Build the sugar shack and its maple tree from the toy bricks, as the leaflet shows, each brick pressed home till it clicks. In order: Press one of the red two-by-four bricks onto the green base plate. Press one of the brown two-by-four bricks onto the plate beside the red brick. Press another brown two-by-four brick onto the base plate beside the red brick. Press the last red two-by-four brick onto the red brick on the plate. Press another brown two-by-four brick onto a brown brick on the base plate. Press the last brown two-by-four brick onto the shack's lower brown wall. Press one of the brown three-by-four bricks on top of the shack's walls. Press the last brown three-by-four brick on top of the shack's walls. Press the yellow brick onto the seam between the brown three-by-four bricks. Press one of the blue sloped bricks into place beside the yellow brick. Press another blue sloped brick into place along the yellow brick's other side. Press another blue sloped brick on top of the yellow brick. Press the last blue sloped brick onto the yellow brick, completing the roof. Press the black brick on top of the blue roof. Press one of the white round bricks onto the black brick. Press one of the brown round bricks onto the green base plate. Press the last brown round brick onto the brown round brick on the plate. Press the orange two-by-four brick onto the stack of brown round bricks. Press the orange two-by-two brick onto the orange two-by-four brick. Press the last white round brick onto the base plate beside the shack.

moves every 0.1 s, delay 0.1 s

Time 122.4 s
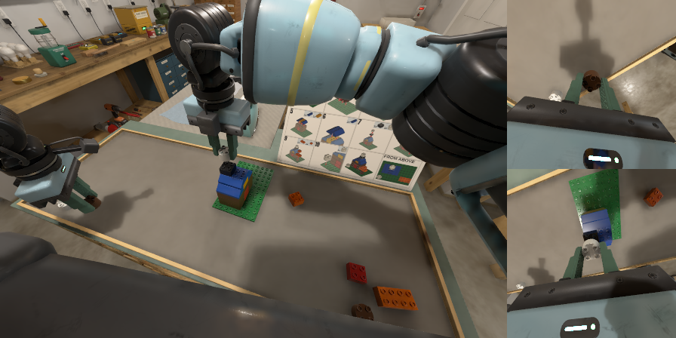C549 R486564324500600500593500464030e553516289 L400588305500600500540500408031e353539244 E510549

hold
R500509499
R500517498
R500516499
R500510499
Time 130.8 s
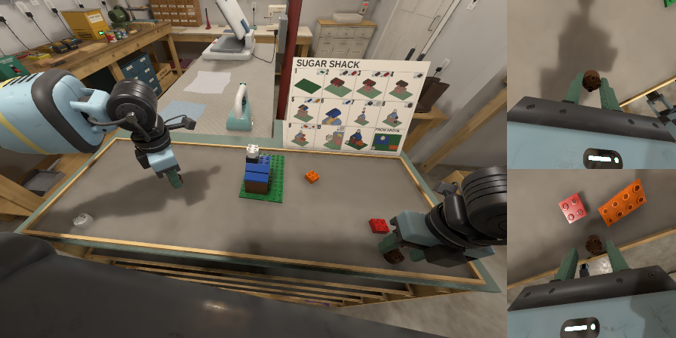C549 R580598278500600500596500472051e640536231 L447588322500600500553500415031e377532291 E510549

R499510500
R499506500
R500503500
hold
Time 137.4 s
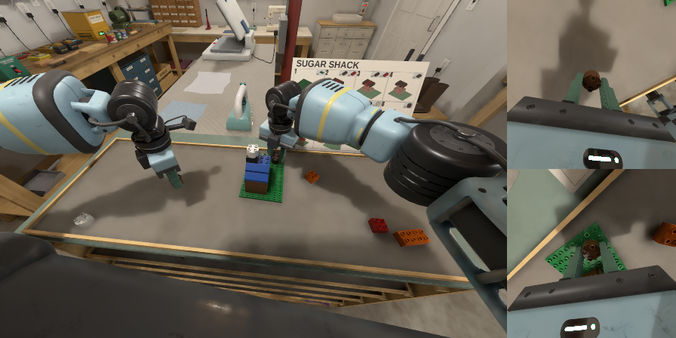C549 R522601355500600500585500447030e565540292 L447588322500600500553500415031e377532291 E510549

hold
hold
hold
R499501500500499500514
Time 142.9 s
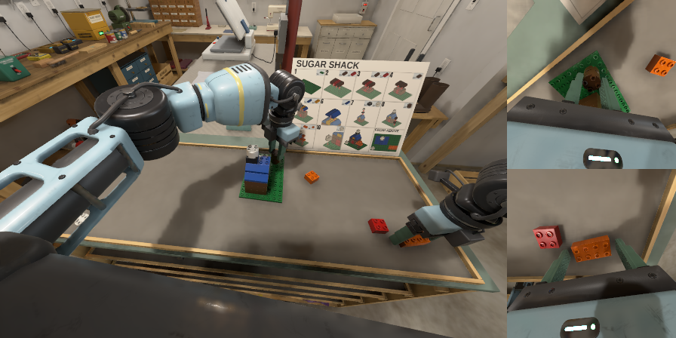C549 R599603287500600500600500509083e641539225 L519595354500600500558500419031e454536312 E510549

L501506499
L501510500
L501512500
L501511500
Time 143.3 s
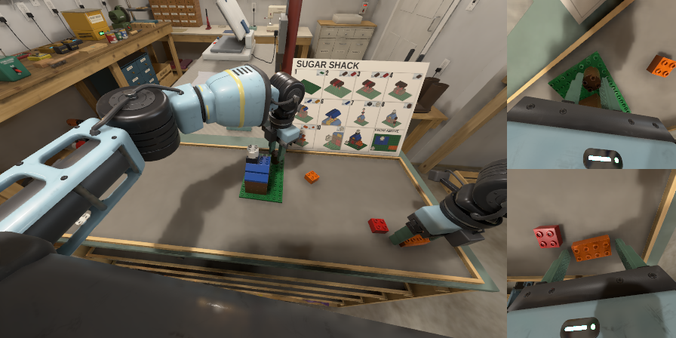C549 R599603287500600500600500509083e642539225 L519596355500600500558500419031e455537313 E510549

hold
L501510500
L501506500
L501502500
L501501500
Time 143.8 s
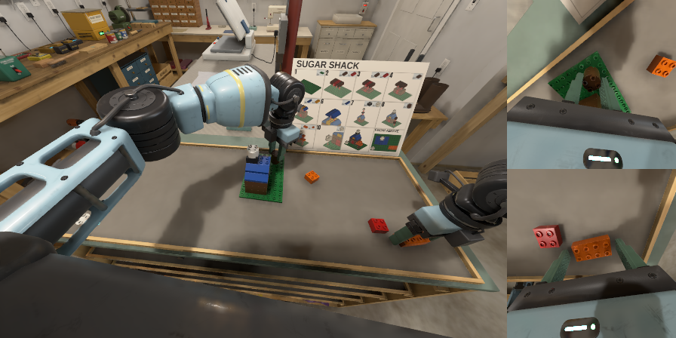C549 R599603287500600500600500509083e642539225 L519596355500600500558500419031e455537313 E510549

hold
R500500500
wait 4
R501501501
hold
hold
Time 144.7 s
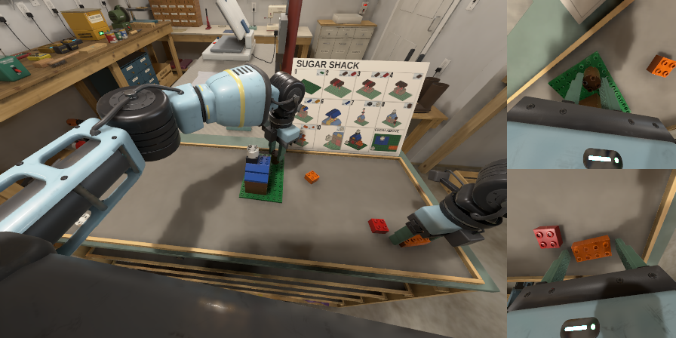C549 R599603287500600500600500509083e642539225 L519596354500600500558500419031e455537312 E510549

hold
R500500500500500501460 L501501499500500500514
R500500500500500501460
R500500500500500500460
hold
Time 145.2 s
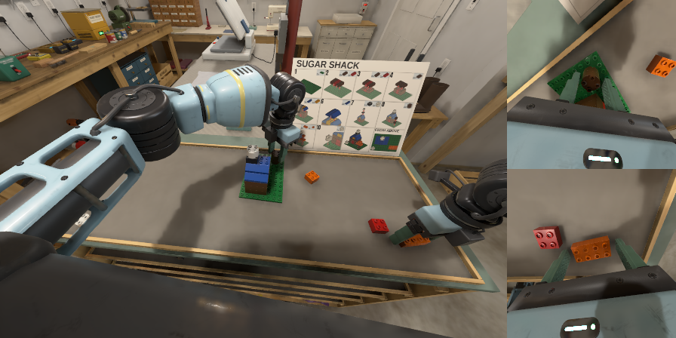C549 R599603287500600500600500509083e642539225 L519596354500600500558500419045e455537312 E510549

R500500500500500500460
R500500500500500500460
R500500500500500500490
R500500500500500500490
R500492500500500500490 L500492501
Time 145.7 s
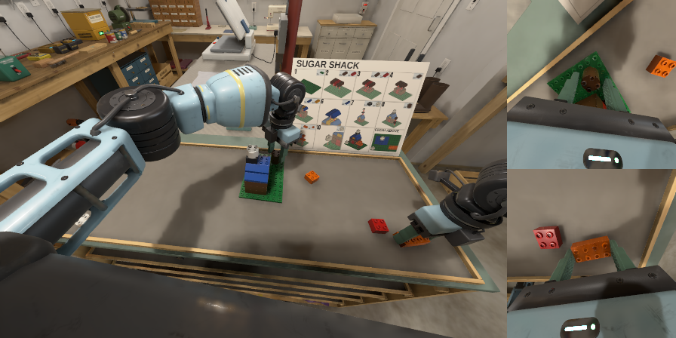C549 R599603287500600500600500509063e641539225 L519596354500600500558500419045e455537312 E510549

R501477500 L500479501
R495472504500503500500 L497470499500500500507
R486481511500509500500e495490520 L493469496
R476488521499516500500 L486467494
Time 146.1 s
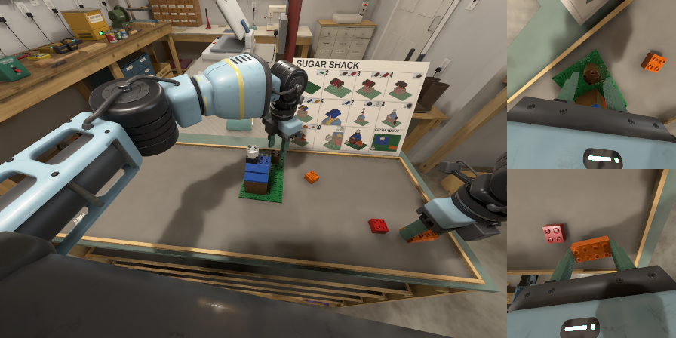C549 R598595288499600500600501507063e641538225 L519588354500600500558500419052e454533312 E510549

R468488528499522500500 L477462492
R463487531500524500500 L471459490
R462488532501525500500 L467463487e463476498
R462489532500525500500 L462473484499499500500
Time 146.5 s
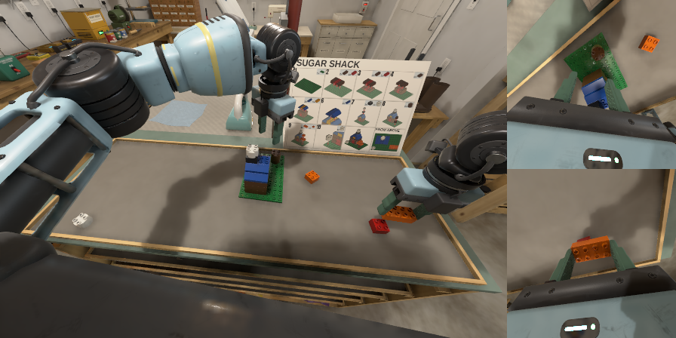C549 R585589299500600500597500477063e636533242 L510572350500600501558500419052e443523313 E510549

R462489533500525500500 L455488481
R461490533500526500500 L451499480499499500500
R461490533501526500500e467490537 L450503480
R462492532501525500500e465490534 L451506479499499500500
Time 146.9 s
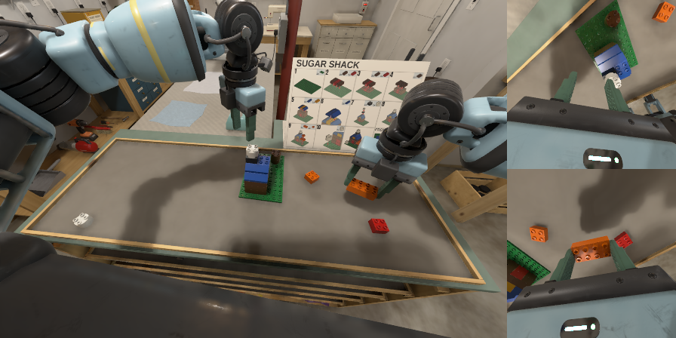C549 R568584314500600499581500442063e623530262 L491564343500600501559500419052e421519311 E510549

R462493532500525500500e463494532 L452510479
R461493533500526500500e460495530 L452513480499499501500
R461493533501526500500e458494527 L451515480
R461494533501526500500 L452515480499499500500
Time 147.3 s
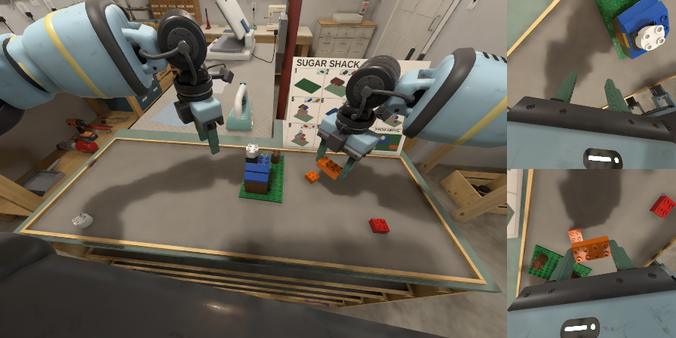C549 R551580329500600499552499415063e606526277 L469568334500600500560500420052e399522304 E510549

R461496533501526500500 L452515480
R461497534501525500500 L452514480
R462497534500525500500 L453513480500499500500
R465499531500524500500 L453513481
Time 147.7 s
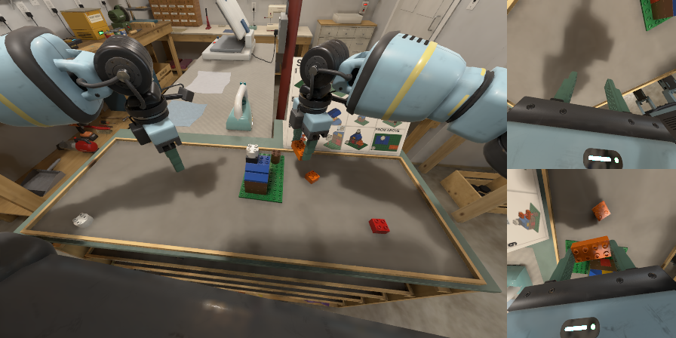C549 R534578344500600500515500401063e585525287 L448574325500600500561500421052e379527291 E510549

R470502526501520500500 L452513480e466508458
R480508517501513500500 L452513480499499501500
R492514507501506500500 L453513480
R500514502 L454514480
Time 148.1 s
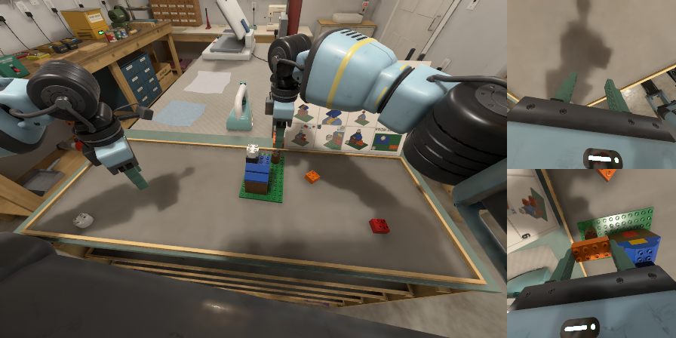C549 R521579355500600499485499401063e563527291 L427580316500600500562500422052e364532273 E510549

R502509501 L454513481500499500500
R501504500 L453513480
R500502500 L452513480
R500501500 L457512482500499500500
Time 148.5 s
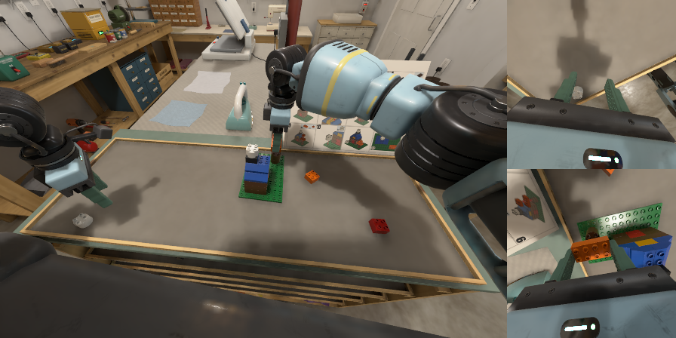C549 R521583356500600500484500401063e563529292 L406586308500600500563500422052e354538250 E510549

R500501500 L466509487
L477506491
L486504494
L493502497
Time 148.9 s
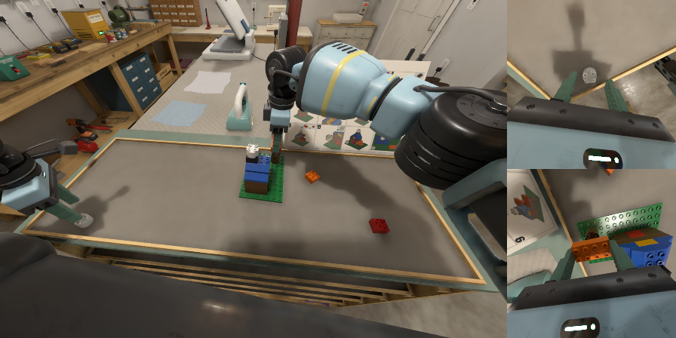C549 R521583356500600500484500401063e563529292 L390590301501600500564500423052e352541234 E510549

L497502499
hold
hold
hold
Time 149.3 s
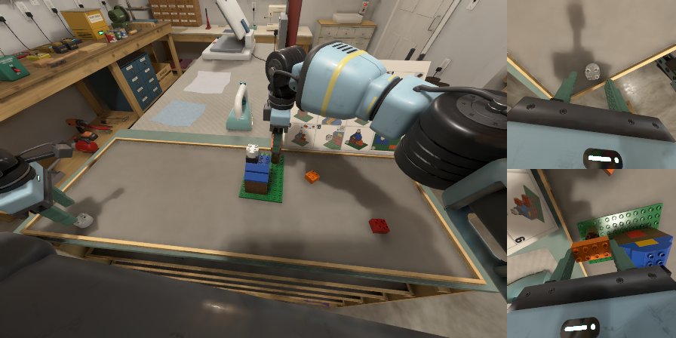C549 R521583356500600500484500401063e563529292 L388591300500600500564500423052e352541232 E510549

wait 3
R502504498 L499511500e500503501
R503507497500501500500 L499521500e499503500
R502510498 L499522500e499501500
R500510499 L499517500e500500501
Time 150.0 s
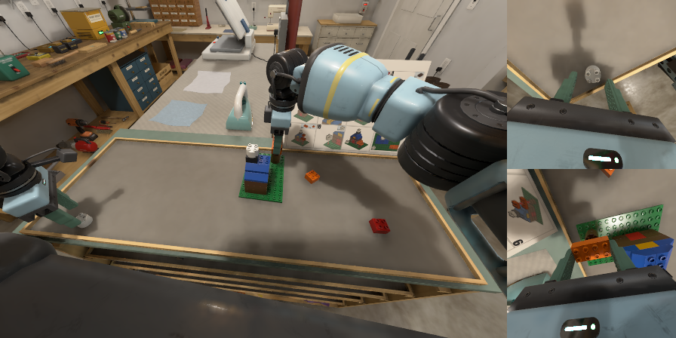C549 R522585355500600500483500401063e564530292 L388596300500600500564500423052e352541232 E510549

R500511500 L500511500
R500508500 L500506500
R500505501
R500503502
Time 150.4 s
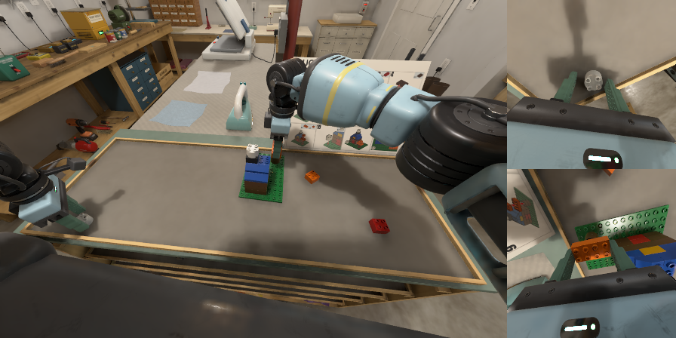C549 R522589355500600500483500401063e565532292 L388601301500600500564500423052e352542232 E510549

R499501501
R498501500
R499501499
R500501498
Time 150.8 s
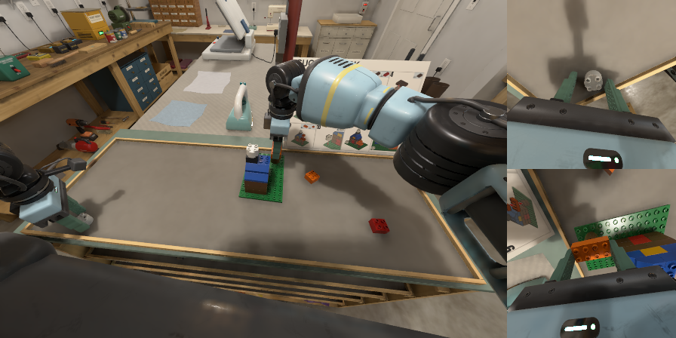C549 R522590355500600500483500401063e564533292 L388602301500600500564500423052e352542232 E510549

R501501499
R502501500 L500500500
R501501501
R500502501
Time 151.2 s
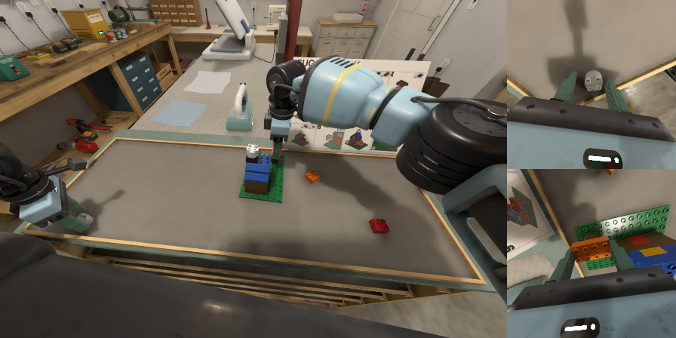C549 R522590355500600500483500401063e565533292 L388602301500600500564500423052e352542232 E510549

R500506501
R500511500
R500512500
R500511501
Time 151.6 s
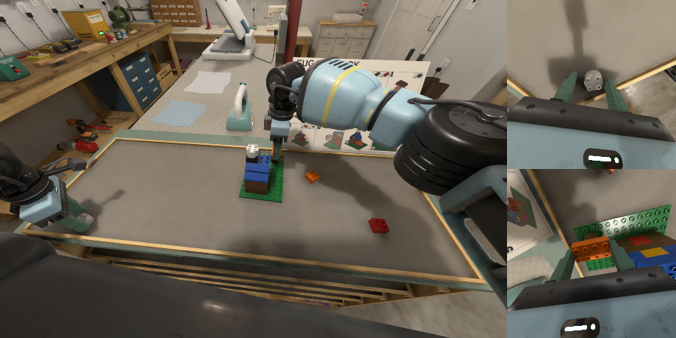C549 R522591355500600500483500401063e565533292 L388602301500600500564500423052e352542233 E510549

R500512501
R500511501
R500507500
R500503500
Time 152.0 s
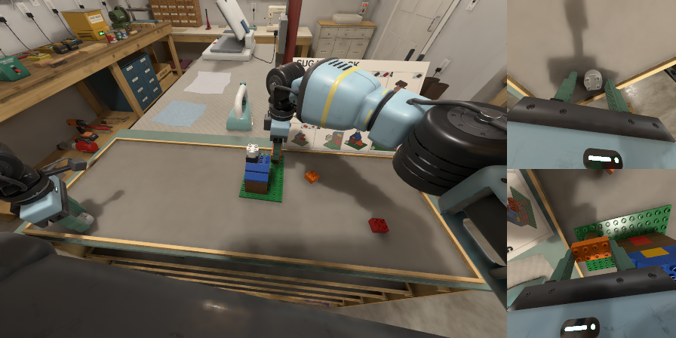C549 R522591356500600500483500401063e564533293 L388602301500600500564500423052e352542233 E510549

R500502500
hold
hold
R500502500500500500514 L500500500500500500460
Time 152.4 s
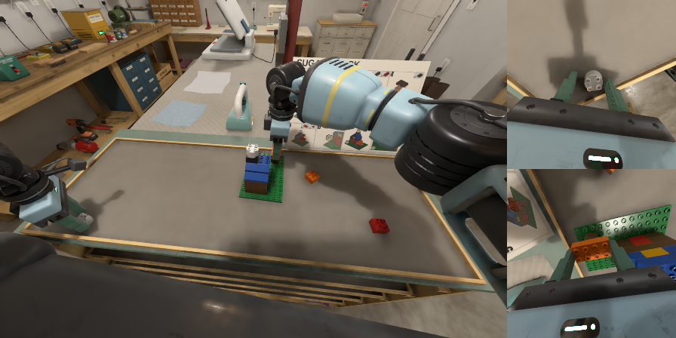C549 R522590355500600500483500401063e565533292 L388602301500600500564500423052e352542233 E510549

L500500500500500500460
L500500500500500500460
L500500500500500500469
R500497500 L500499500
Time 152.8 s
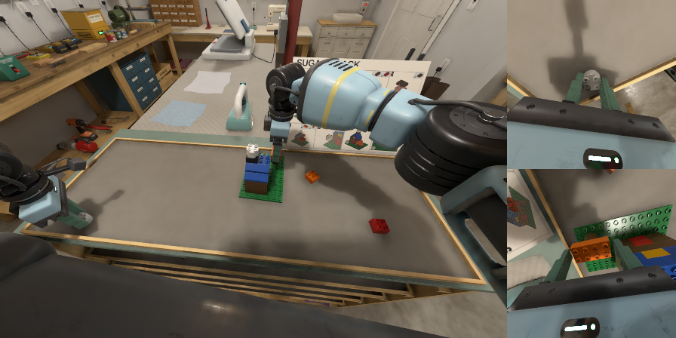C549 R522591355500600500483500401077e565533292 L388601301500600500564500423030e352542232 E510549

R500485500 L500492500
R502475499500499500475 L502485501
R510481494500493500500 L513486501500504500500
R519494488500485500500 L525490503499509500500
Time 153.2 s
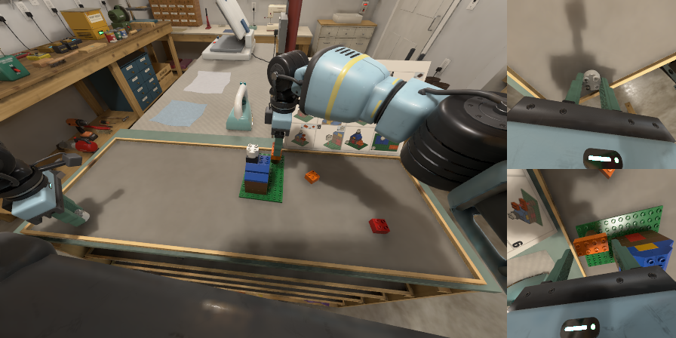C549 R523584355500600500485500401064e566530292 L389597301500600500563500422030e352541232 E510549

R528501482499478500500 L538491504499513501500
R534502478499474500500 L546489505500516500500
R537509477500472500500 L549489505500517499500
R536516477500472500500 L549490505500517499500
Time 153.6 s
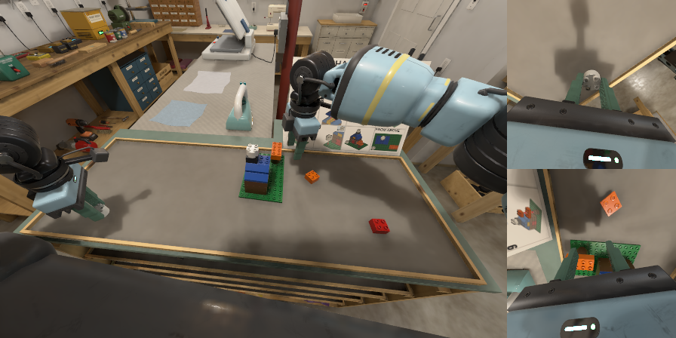C549 R535584346500600500520500402052e582528288 L406593302500600500545500411030e353539244 E510549

R530517480499477500500 L549491505500517500500
R522514485499482500500 L549492506500517500500e518489550
R514510490500488500500 L549493505500517500500e522486549
R508506494500494500500 L549493506500517499500
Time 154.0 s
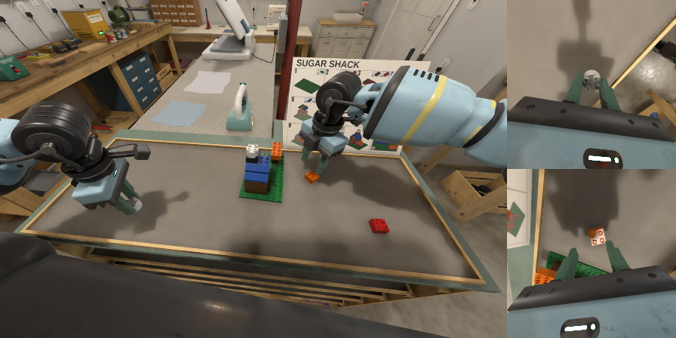C549 R547591338500600500551500414052e598532283 L428589305500600500520500402030e359536265 E510549

R504503498500497500500 L549494505499517499500
R501501500 L549494506500517500500
L549496506500517500500
L550496505500518499500e541492538
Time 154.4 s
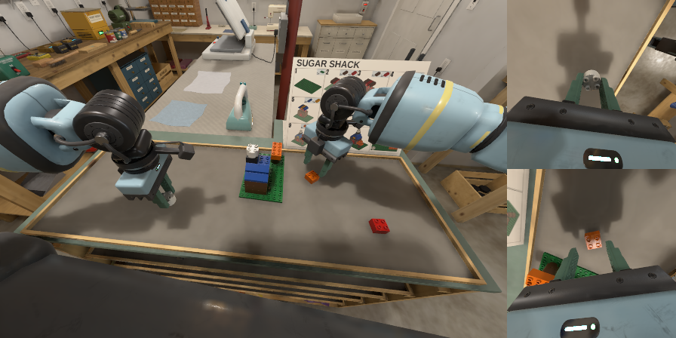C549 R549592337500600500554500416052e601532281 L450586307499600500494500400030e373531286 E510549

L550497505500518499500e543490534
L550497506500517499500
L550499506500517500500
R500500500 L548499505501517500500
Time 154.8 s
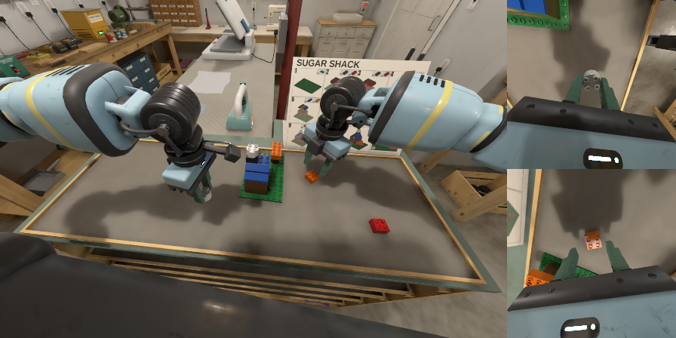C549 R549592337500600500554500416052e600532281 L472584309500600499467499405030e393528302 E510549

L540500504501514499500
L531500504500511499500
L520500503500507499500
L512500501500504500500
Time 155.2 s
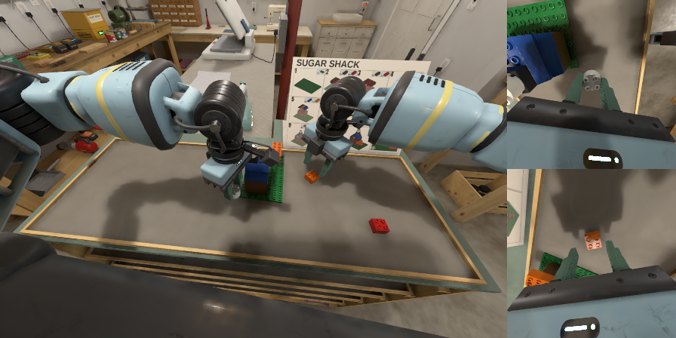C549 R549592337500600500554500416052e600532281 L489584311500600500449500414030e411528310 E510549

hold
L501500500
hold
hold
R501510499500501500500
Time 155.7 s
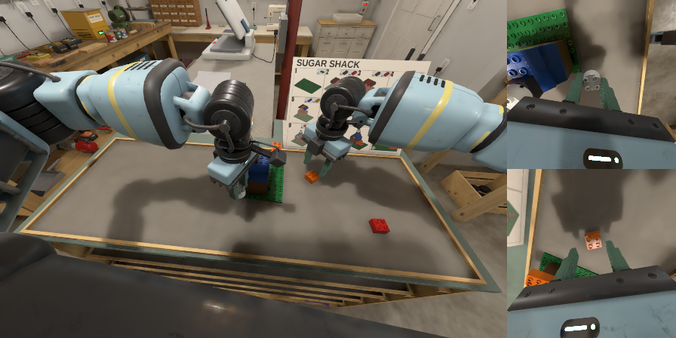C549 R549592337500600500554500416052e601533281 L491584311500600500447500415030e414528311 E510549

R502520497
R501521498499501500500
R500516499e499503500
R500511500e501502499
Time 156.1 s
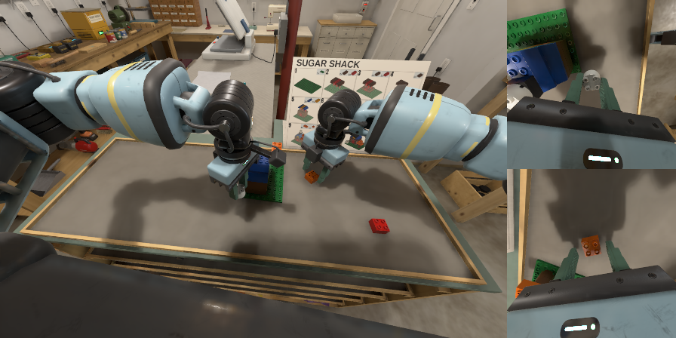C549 R549600336500600499553499415052e601536281 L491584311500600500447500415030e414528311 E510549

R500505500501500500460e501502500 Le500498499
R500503500500500500460
R500500501500500501460
R500501500500500500462
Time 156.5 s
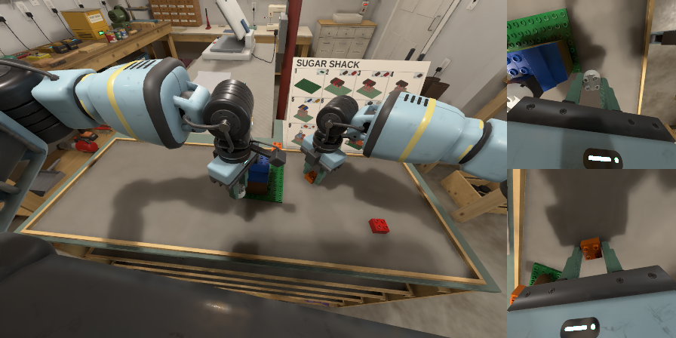C549 R549602336500600500553500415032e601537281 L491584311500600500447500415030e414527311 E510549

hold
R500500500500500500500
R500499500
R500491500
R499483501500501500500
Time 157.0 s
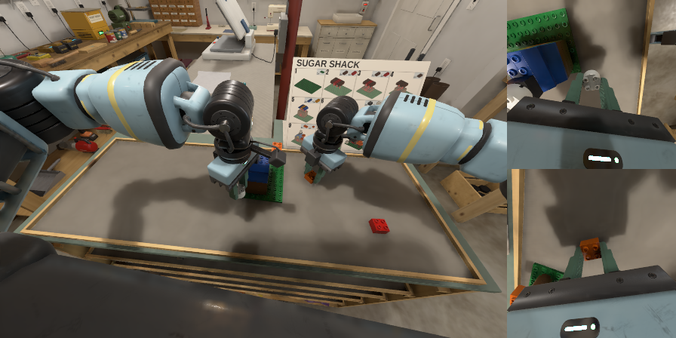C549 R549602336500600500553500415031e601537281 L491585311500600500447500415030e414527311 E510549

R492480505500506500500
R484480510500512500500
R477476516500517500500
R471472520500521500500
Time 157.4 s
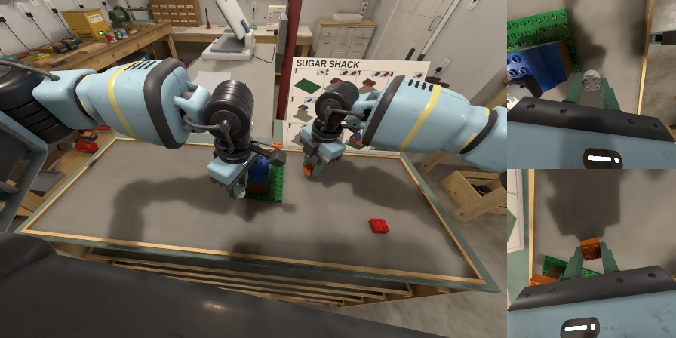C549 R545594339500600500544500410031e597533283 L491585311500600500447500415030e414527311 E510549

R468472522500524499500
R467475523500525499500
R469482522500523500500
R472487519501521500500
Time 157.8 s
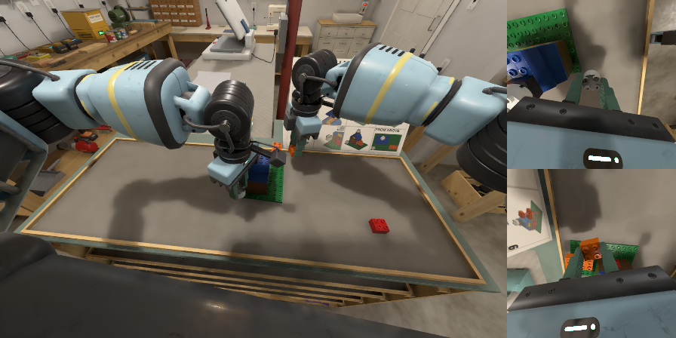C549 R532582348500600499511499401031e580528289 L491585311500600500447500415030e414527311 E510549

R478492515501517500500
R485495510500511500500
R493500505500505500500
R498503502
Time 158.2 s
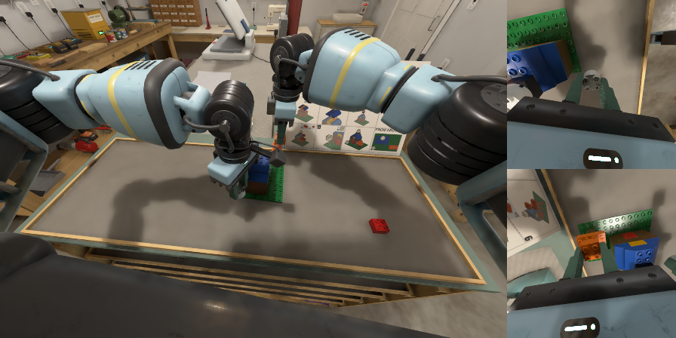C549 R522577355500600499485499401031e564527291 L491585311500600500447500415030e414527311 E510549

hold
R501502500
hold
hold
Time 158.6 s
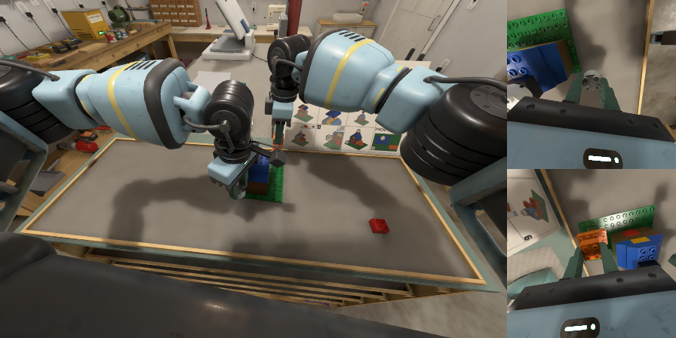C549 R522578356500600500484500401031e563527291 L491585311500600500447500415030e414527311 E510549

hold
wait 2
R499508499
R498516498
R499516499
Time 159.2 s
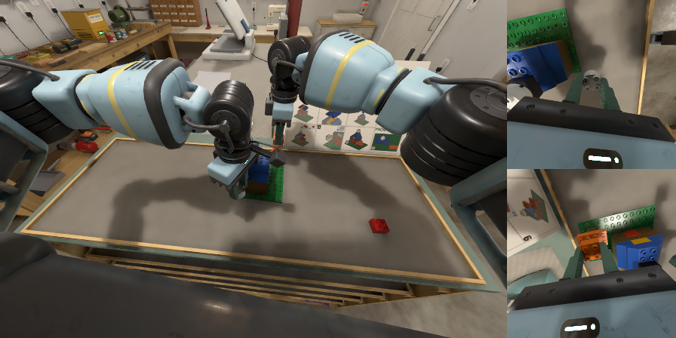C549 R522580355500600500484500401031e564528292 L491585311500600500447500415030e414527311 E510549

R500510500
R500506499
R500503498
hold
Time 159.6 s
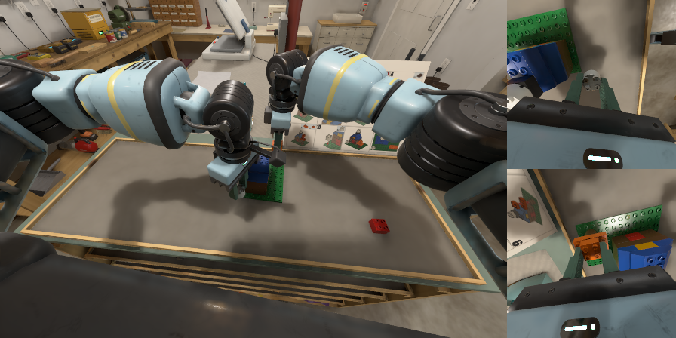C549 R522585355500600500484500401031e564530292 L491585311500600500447500415030e414527311 E510549

R501501500
R501501501
R500501502
R499501501500500500500
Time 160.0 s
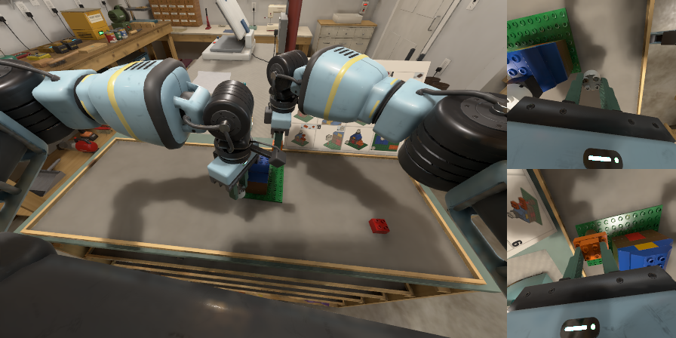C549 R522585355500600500484500401031e565530292 L491585311500600500447500415030e414527311 E510549

R498501500
R499501499
R500502498
R500506499
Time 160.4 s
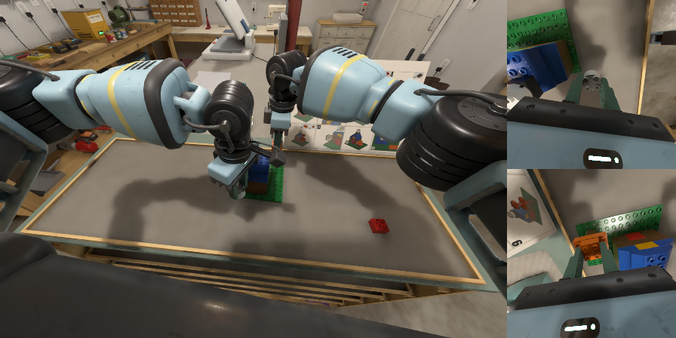C549 R521585355500600500484500401031e564530292 L491585311500600500447500415030e414527311 E510549

R500511500
R500513501
R500512501
hold
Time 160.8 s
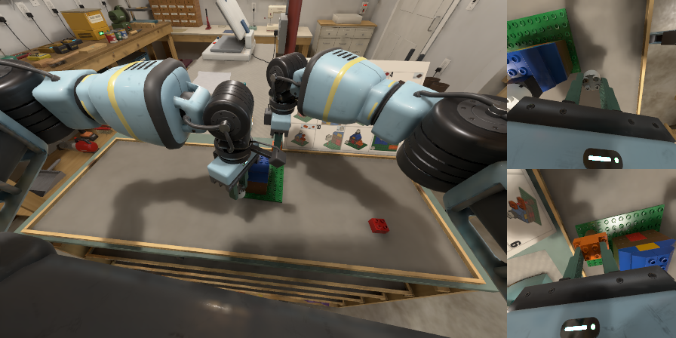C549 R522586356500600500484500401031e564531292 L491585311500600500447500415030e414527311 E510549

R500511501
R500507500
R500503500
R500502500
hold
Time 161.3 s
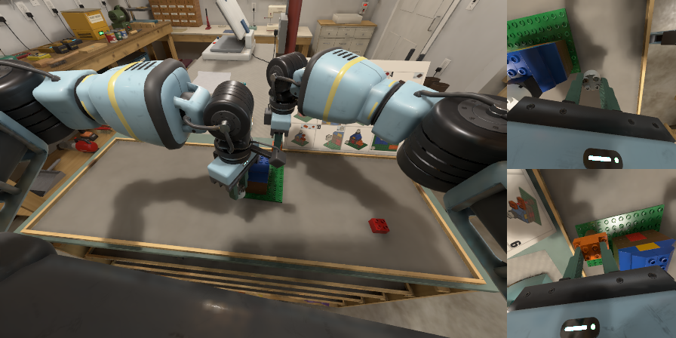C549 R522586355500600500484500401031e565531292 L491585311500600500447500415030e414527311 E510549

hold
hold
R500502500500500500514
hold
hold
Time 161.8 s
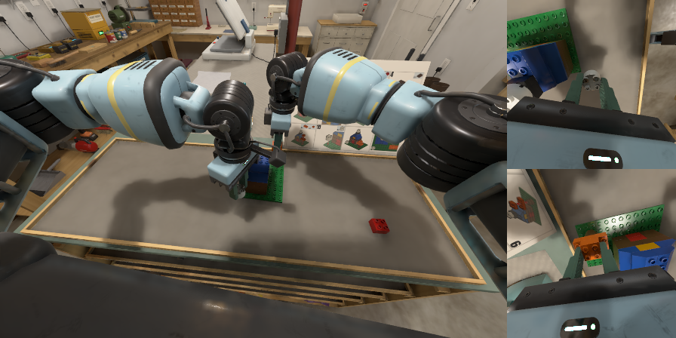C549 R522586355500600500484500401031e565531292 L491584311500600500447500415030e414527311 E510549

hold
R500497500 L500498500
R500485500 L500489500
R502474500 L502480500
